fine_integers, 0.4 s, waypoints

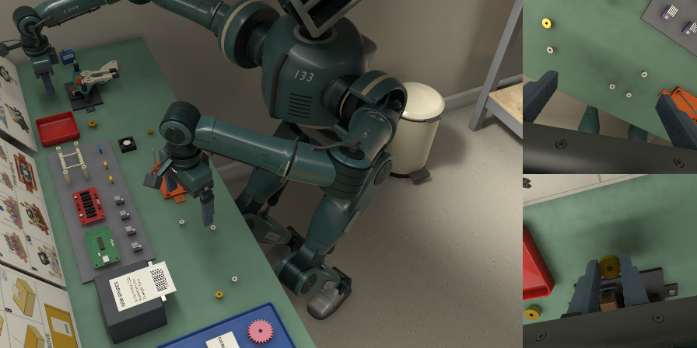R 498 -555 874, -1 -1 -100, -29 -96 1, 22. L 508 134 991, 0 0 -100, 0 -100 0, 110. Base. Camera 899 772 1839, -47 -51 -72, -75 66 2
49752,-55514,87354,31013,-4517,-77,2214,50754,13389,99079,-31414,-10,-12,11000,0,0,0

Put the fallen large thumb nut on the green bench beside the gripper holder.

49809,-55409,83467,31034,-4377,-66,1158,50761,13402,99067,-31416,-10,-9,11000,2,1,0
